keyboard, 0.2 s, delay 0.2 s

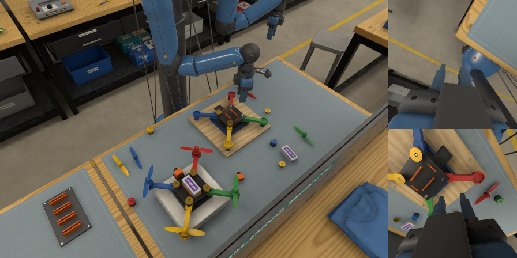R 212 812 833, 0 100 0, -7 0 100, 37. L 431 810 1314, 0 100 0, -53 0 -85, 33. Base. Camera 1720, 0 78 62, 100 0 0

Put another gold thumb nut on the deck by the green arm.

B 1 0 6.0
